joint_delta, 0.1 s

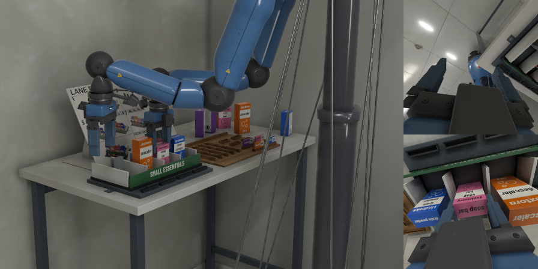R joints -28 10 85 0 -95 -128, 448 -18 84, 0 0 -100, 41 91 0, 58. L joints 15 13 97 0 -110 -15, 494 328 176, 0 0 -100, 0 -100 0, 94. Torso joints 832. Base. Camera -195 1865 640, 25 -94 -25, -97 -26 0

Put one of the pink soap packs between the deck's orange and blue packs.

R500500496499503501515 L500500500500499500500 B500500500
